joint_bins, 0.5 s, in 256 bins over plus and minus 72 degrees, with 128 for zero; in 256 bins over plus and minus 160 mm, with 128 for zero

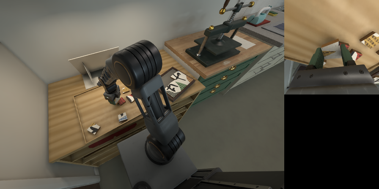R joints -16 23 117 0 40 -25, 442 112 64, 0 0 -100, 66 -75 0, 50. Torso joints 448. Base. Head -27 54. Camera 5 133 666, 52 -27 -81, -46 -89 0

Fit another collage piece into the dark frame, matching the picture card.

159 125 133 128 126 155 128 128 128 128 128 128 128
